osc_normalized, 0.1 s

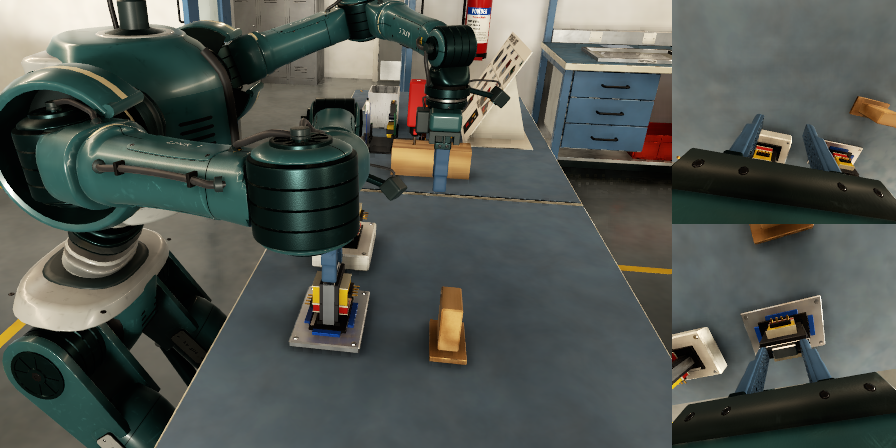R 310 -54 95, -1 1 -100, 0 -100 -1, 44. L 459 143 164, 0 0 -100, 0 -100 0, 55. Base. Camera 419 -772 505, -13 89 -43, 99 15 1

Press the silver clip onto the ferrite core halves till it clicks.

[0.000, -0.001, 0.038, 0.000, 0.000, 0.000, 0.20, 0.000, 0.000, 0.000, 0.000, 0.000, 0.000, -0.01, 0.000, 0.000, 0.000]
